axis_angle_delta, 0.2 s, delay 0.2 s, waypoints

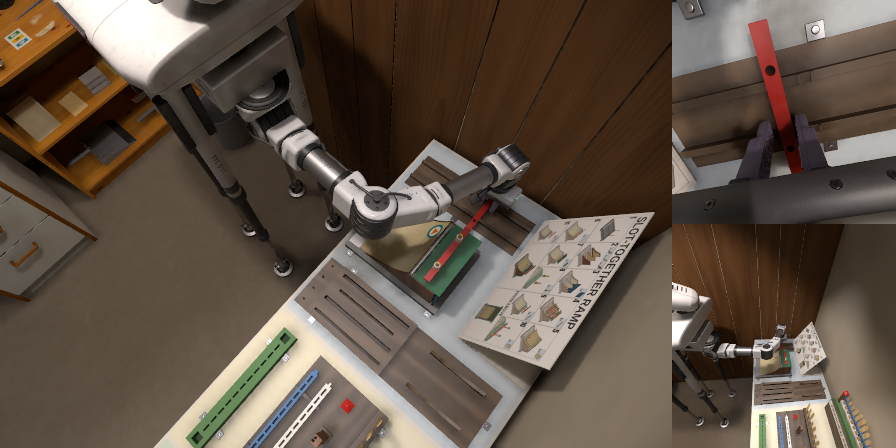R 707 333 16, 0 0 -100, -99 -11 0, 25. Base. Camera 871 -258 1106, -35 20 -91, 67 74 -9

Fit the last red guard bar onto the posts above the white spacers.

position: 0.0 0.0 -1.3; rotation: 0.07 -0.08 0.99 0.6
base: 0.0 0.0 0.0
